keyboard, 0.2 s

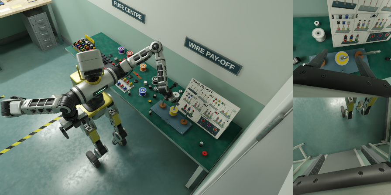R -319 879 509, 0 100 0, 71 0 71, 110. L 267 1126 930, 53 82 23, 41 0 -91, 84. Base. Camera 1315, 3 77 64, 100 -4 0

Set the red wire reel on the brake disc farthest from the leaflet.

L> a5 r18 w37 e1
